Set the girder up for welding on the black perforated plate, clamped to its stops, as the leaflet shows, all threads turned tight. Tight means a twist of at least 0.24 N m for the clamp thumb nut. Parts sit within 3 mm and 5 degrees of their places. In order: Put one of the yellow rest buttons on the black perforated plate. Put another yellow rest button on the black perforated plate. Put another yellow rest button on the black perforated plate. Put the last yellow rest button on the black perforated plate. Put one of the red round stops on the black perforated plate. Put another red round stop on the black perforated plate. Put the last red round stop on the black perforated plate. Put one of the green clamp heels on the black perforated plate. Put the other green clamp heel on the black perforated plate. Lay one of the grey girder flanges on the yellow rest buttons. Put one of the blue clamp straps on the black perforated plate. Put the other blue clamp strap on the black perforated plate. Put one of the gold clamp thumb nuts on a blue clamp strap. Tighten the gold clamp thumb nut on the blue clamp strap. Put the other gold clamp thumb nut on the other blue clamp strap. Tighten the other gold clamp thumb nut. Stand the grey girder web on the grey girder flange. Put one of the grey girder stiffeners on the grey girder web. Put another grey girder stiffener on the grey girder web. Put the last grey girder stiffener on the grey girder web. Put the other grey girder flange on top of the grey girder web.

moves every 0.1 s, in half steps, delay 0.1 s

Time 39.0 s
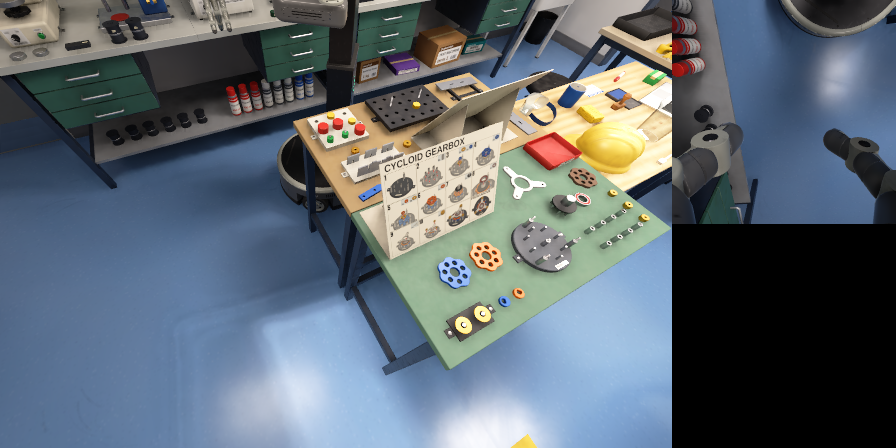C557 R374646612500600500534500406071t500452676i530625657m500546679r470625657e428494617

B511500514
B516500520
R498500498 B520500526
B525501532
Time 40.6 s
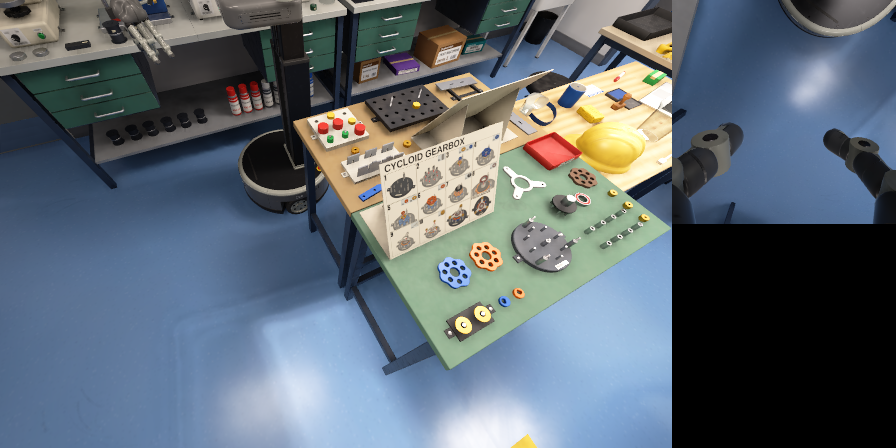C557 R317646533500600500581500442071t500452676i530625657m500546679r470625657e359494566

B567505582
B567505581
B568505582
B569506584
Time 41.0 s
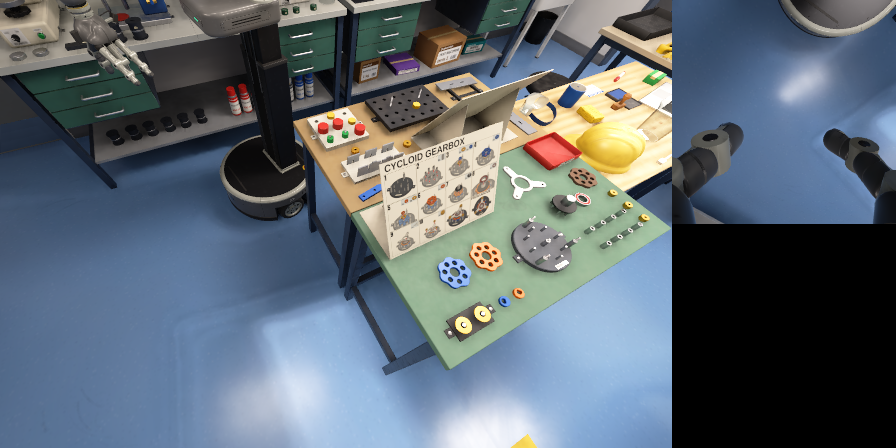C557 R309646492500600500593500464071t500452676i530625657m500546679r470625657e340494535

B569506584
R502500498 B568506582
B568506581
B566506579
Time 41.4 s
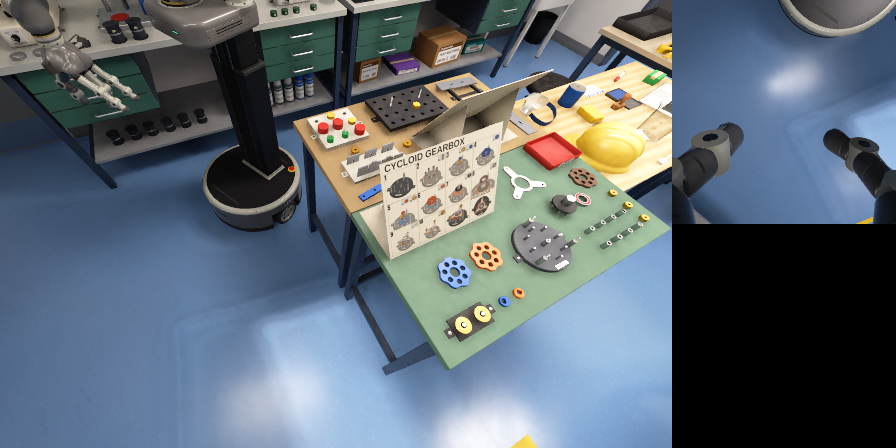C557 R311646448500600500599500490071t500452676i530625657m500546679r470625657e331494498

B565505578
B563505576
B561505574
B559505571
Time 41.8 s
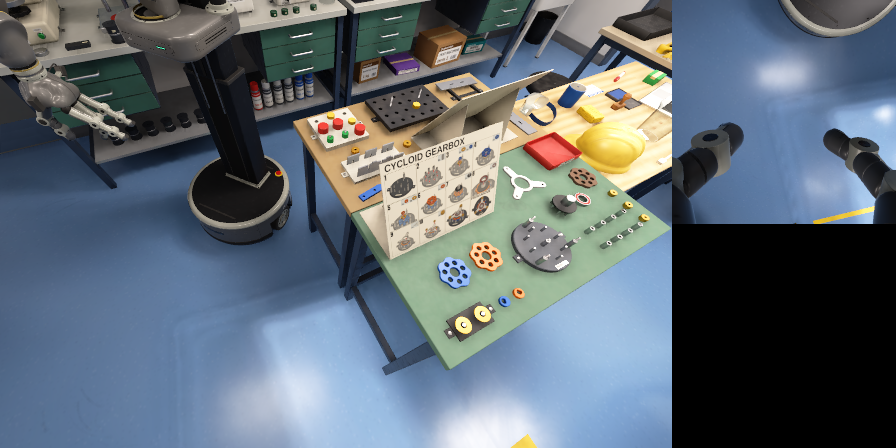C557 R324646410500600500599500514071t500452676i530625657m500546679r470625657e331494464

B556504567
B554504564
B550504560
B546503555
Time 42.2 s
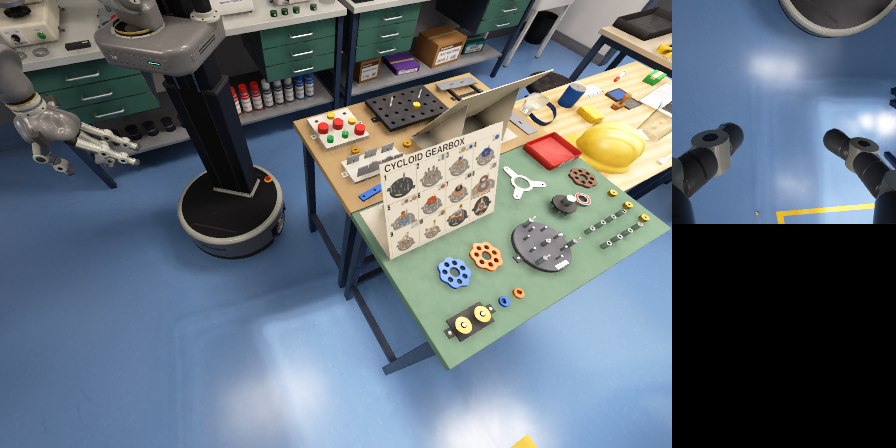C557 R341646381500600500594500534071t500452676i530625657m500546679r470625657e337494435

R500500502 B543503549
B539503545
B535502539
B530502531
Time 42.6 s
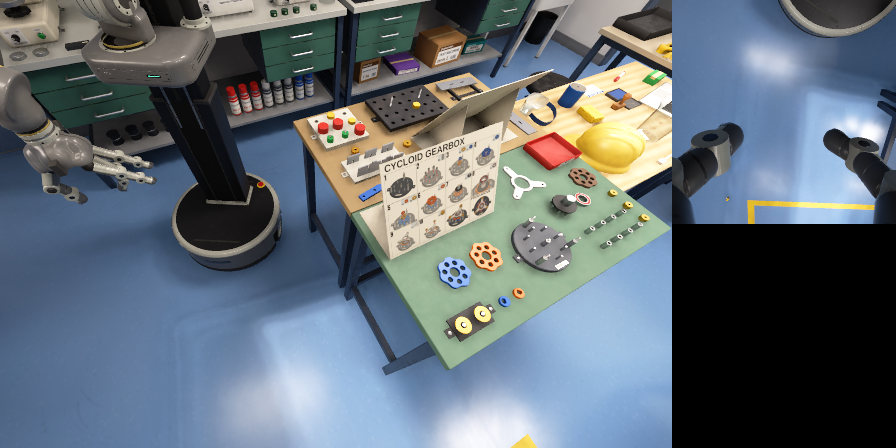C557 R358646362500600500588500548071t500452676i530625657m500546679r470625657e346494415

R498498502 B525502527
B521501521
B516501515
R496500501 B511501511
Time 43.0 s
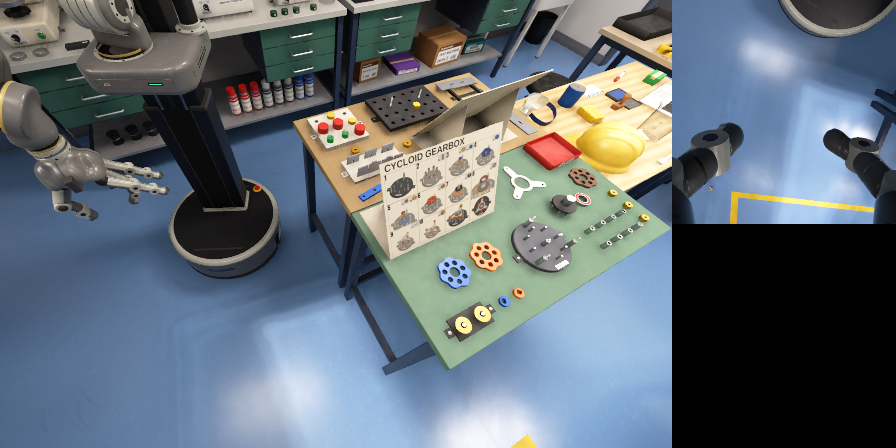C557 R367646354500600500584500554071t500452676i530625657m500546679r470625657e350494406

B506501506
B503501502
B503501502
B506501502
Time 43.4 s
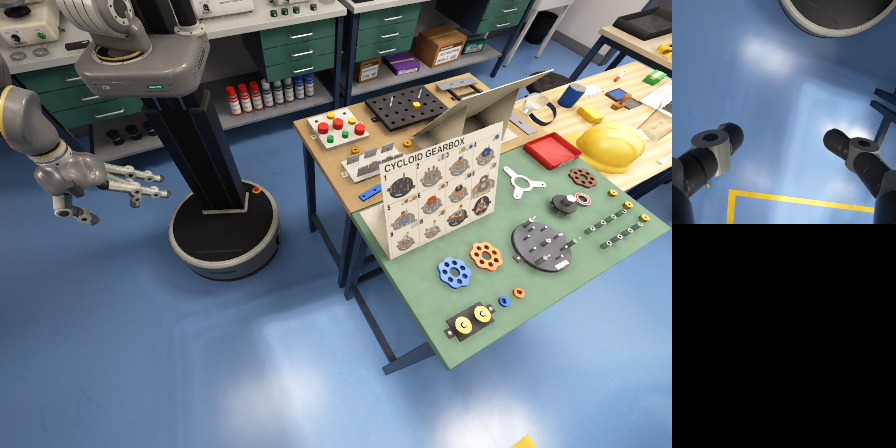C557 R368646352500600500583500555071t500452676i530625657m500546679r470625657e352494403

R502500498 B511501501
B515501499
B519501496
B523500494
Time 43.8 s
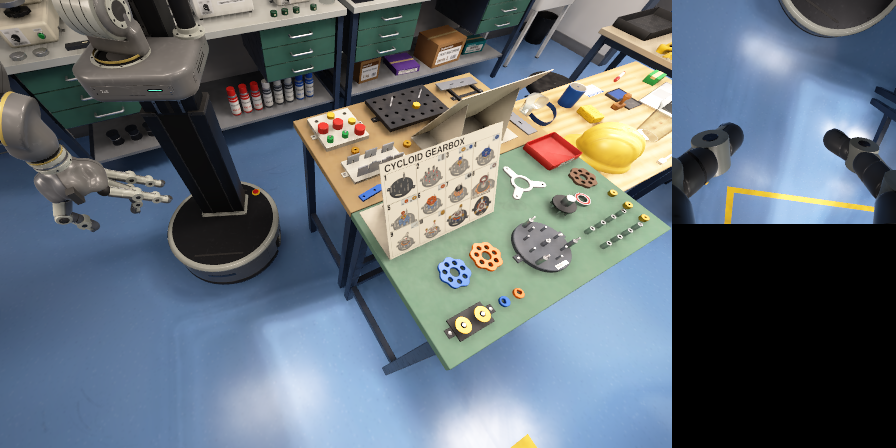C557 R371646345500600500582500557071t500452676i530625657m500546679r470625657e354494396

B528500492
B532500491
B535500491
B538499490
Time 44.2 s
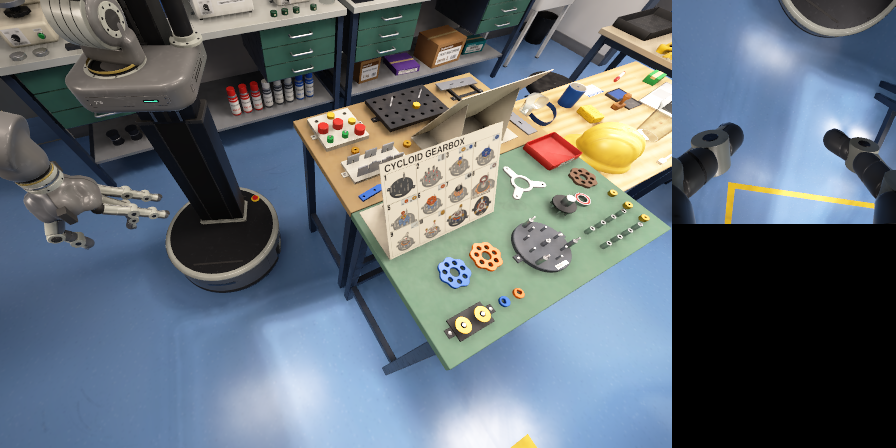C557 R373646331500600500582500557071t500452676i530625657m500546679r470625657e355494382

B543499490
B546499492
B549499493
B552498494
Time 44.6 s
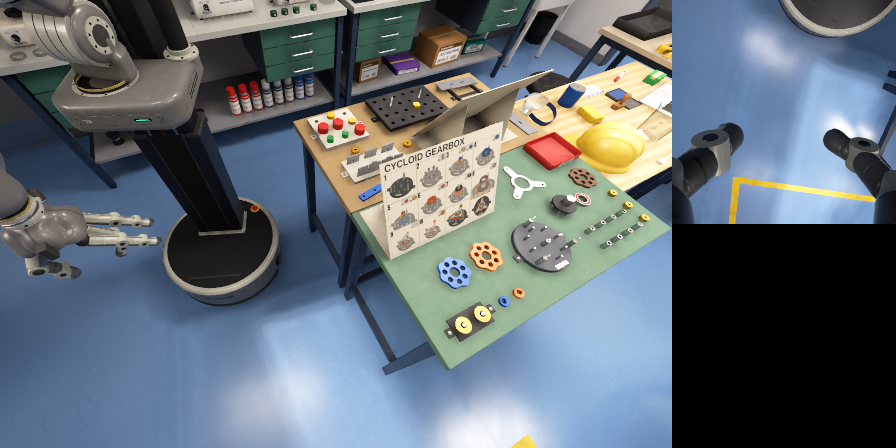C557 R374646314500600500583500556071t500452676i530625657m500546679r470625657e356494368

B556498495
B558498497
B561498498
B563498499
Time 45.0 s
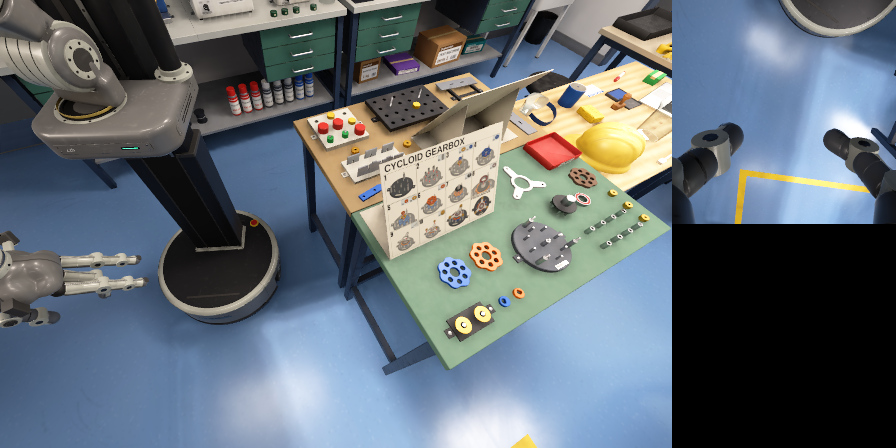C557 R375646286500600500583500555071t500452676i530625657m500546679r470625657e359494337

B566498501
B567499502
B569499503
B571499502
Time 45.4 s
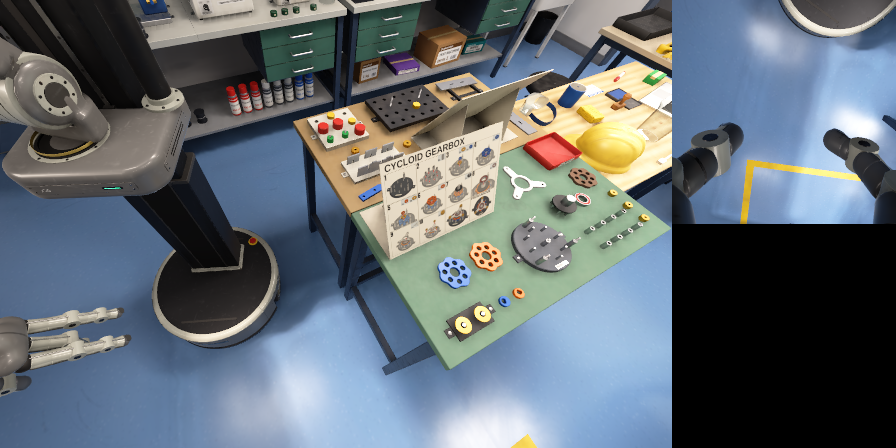C557 R378646257500600500583500555071t500452676i530625657m500546679r470625657e361494308

B572499502
B573499503
B574499503
B575500502
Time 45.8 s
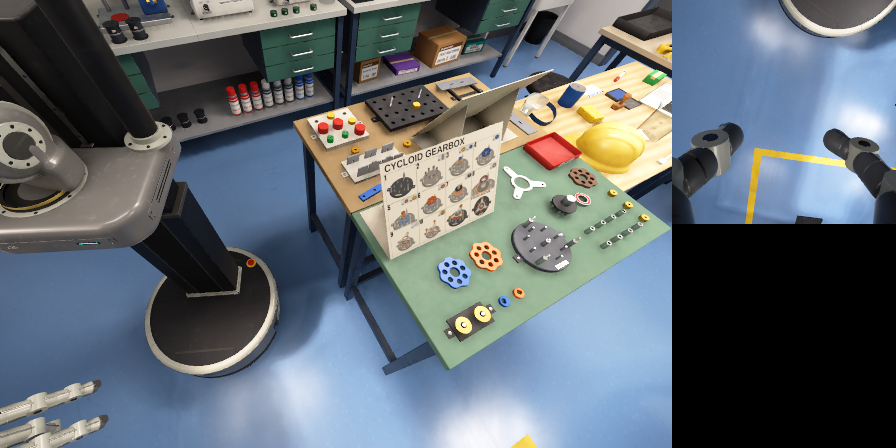C557 R381646225500600500583500555071t500452676i530625657m500546679r470625657e364494276

B575500502
B575500501
B574500500
B574500500
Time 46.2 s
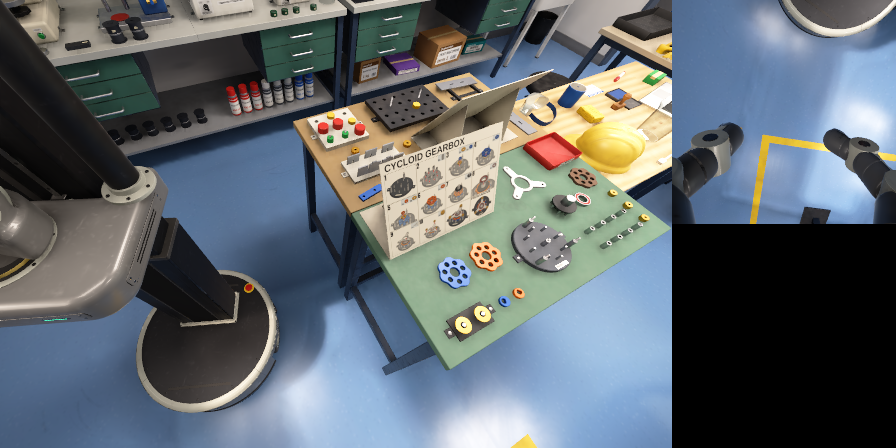C557 R384646192500600500583500556071t500452676i530625657m500546679r470625657e368494243

B574500500
B573500500
B572500500
B571500500
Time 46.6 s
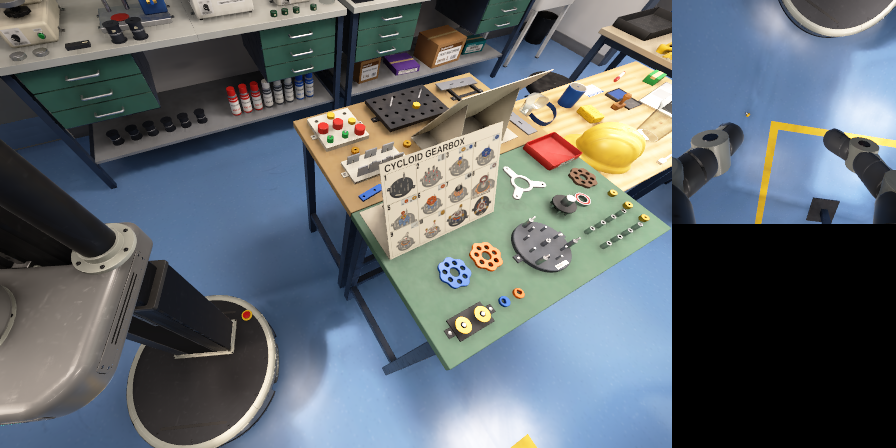C557 R387646160500600500583500555071t500452676i530625657m500546679r470625657e371494211

B569500500
B567500500
B565500500
B563500500
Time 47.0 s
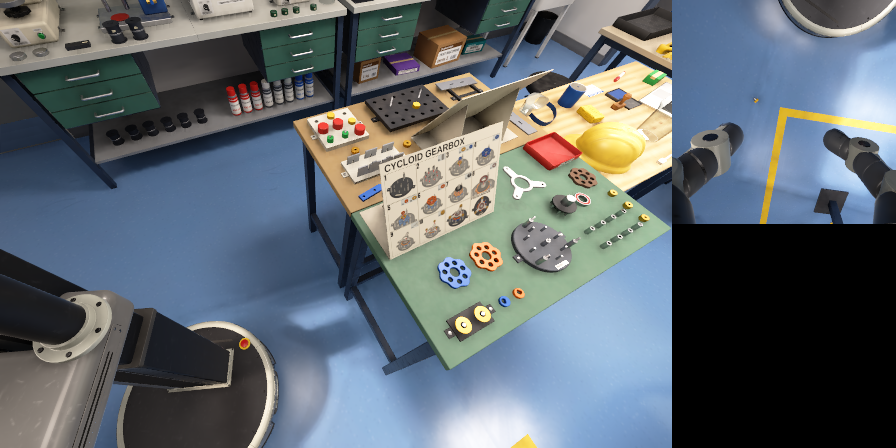C557 R390646130500600500583500555071t500452676i530625657m500546679r470625657e374494181

B561500500
B558500500
B555500500
B553500500
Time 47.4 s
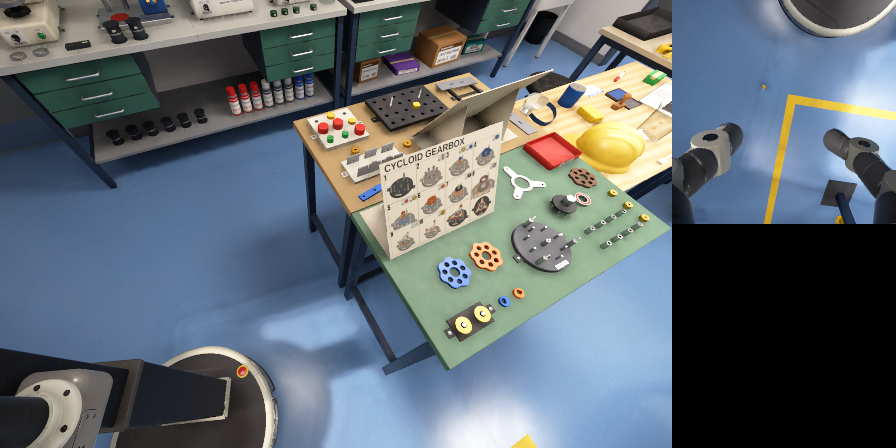C557 R393646104500600500583500555071t500452676i530625657m500546679r470625657e376494155

B550500500
B546500500
B542500500
B538500500
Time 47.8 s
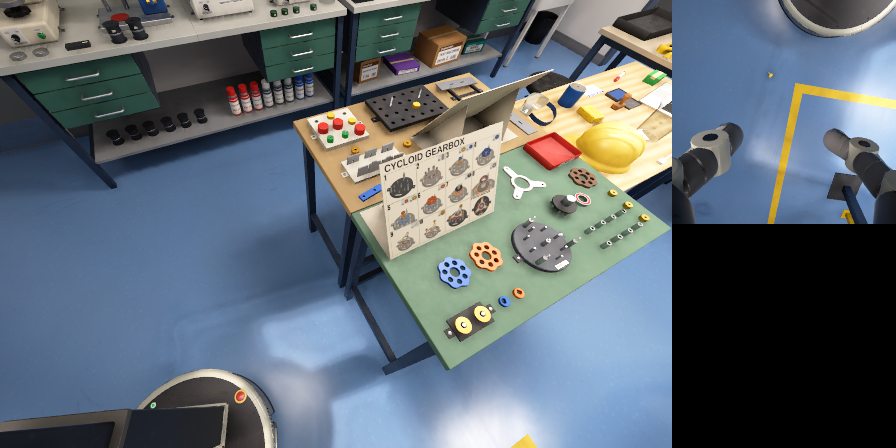C557 R395646084500600500583500555071t500452676i530625657m500546679r470625657e378494135

B535500500
B532500500
B528500500
B523500500
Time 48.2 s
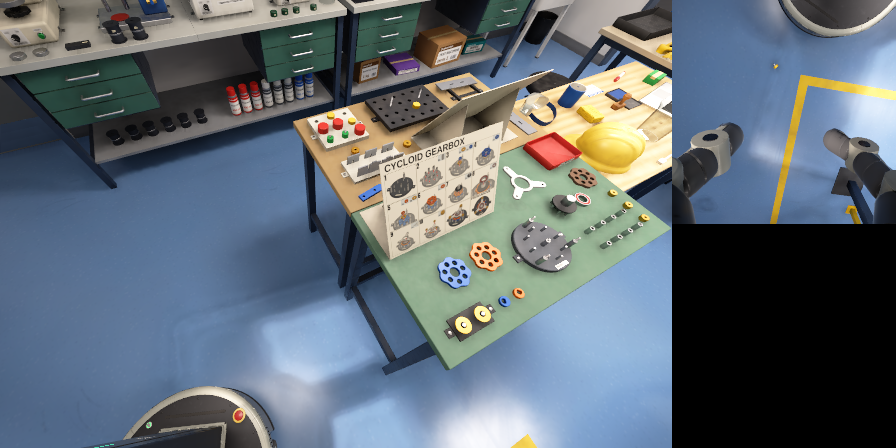C557 R396646070500600500583500556071t500452676i530625657m500546679r470625657e379494121

B519500500
B515500500
B511500500
B507500500
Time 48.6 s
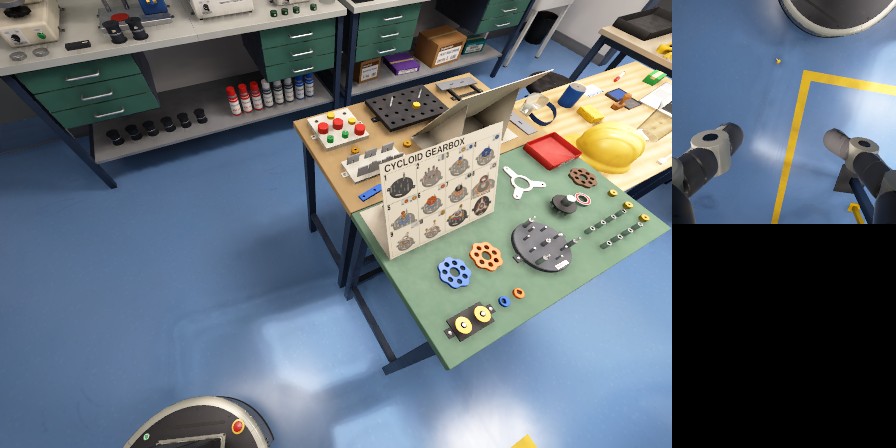C557 R397646063500600500583500556071t500452676i530625657m500546679r470625657e380494114

hold
hold
hold
R500502500 B500500500
